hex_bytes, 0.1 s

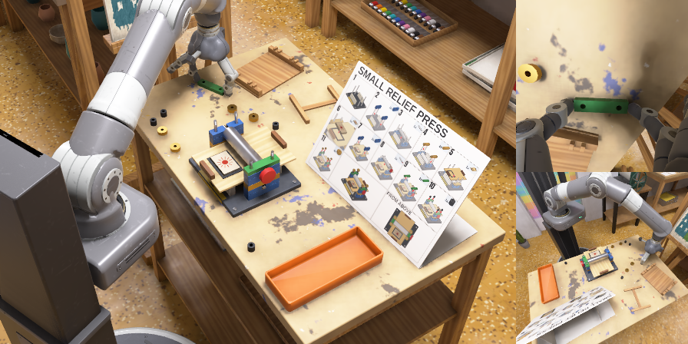R -139 1282 1643, -1 100 0, -83 -1 55, 88, tips 0 -59 176, 30 125 157, 0 53 178, -30 125 157. Base. Camera 1305, 0 71 71, 100 0 0

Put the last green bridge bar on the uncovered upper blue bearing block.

80080080080080080088980081B8008008008008007E27F28007F180F800800800
